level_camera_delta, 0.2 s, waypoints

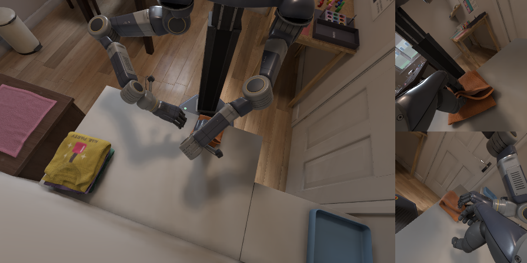R -48 744 391, 17 98 -3, 97 -17 -17, 44, tips 15 17 124, 21 76 125, 4 76 125, -13 77 122, -27 80 109. L 104 793 351, 11 97 21, -41 24 -88, 0, tips 16 -42 122, 21 -58 126, 4 -57 125, -13 -52 122, -27 -53 109. Base. Camera 1615, 7 91 41, 100 -7 0

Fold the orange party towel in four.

R500500500500500500499t499500500i500501500m500499500r500500500l500500500 L494502488483500509521t499513502i500494500m500492500r500486500l500489500 B500500500
